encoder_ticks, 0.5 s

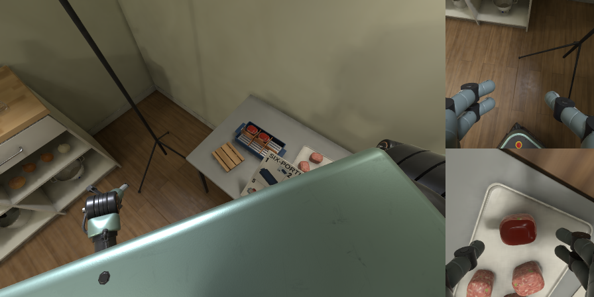R joints -34 61 58 -93 47 -9, 162 -687 87, -1 1 -100, -86 51 1, 86, tips 0 -52 145, 12 51 147, -12 51 147. L joints -20 6 115 -13 -71 130, 400 327 169, 41 29 -87, 58 -82 0, 59, tips 0 39 145, 12 -37 147, -12 -38 147. Torso joints 935. Base. Camera 111 -24 877, 43 -16 -89, -35 -94 0
1658,2745,2706,992,2583,1942,86,0,-52,145,12,51,147,-12,51,147,1816,2118,3361,1899,1236,3529,59,0,39,145,12,-37,147,-12,-38,147,935,0,0,2048

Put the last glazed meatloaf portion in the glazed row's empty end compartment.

1782,2665,2598,899,2613,1892,56,0,-39,146,12,33,147,-12,33,147,1816,2117,3361,1899,1236,3529,59,0,40,145,12,-37,146,-12,-37,146,935,0,0,2048
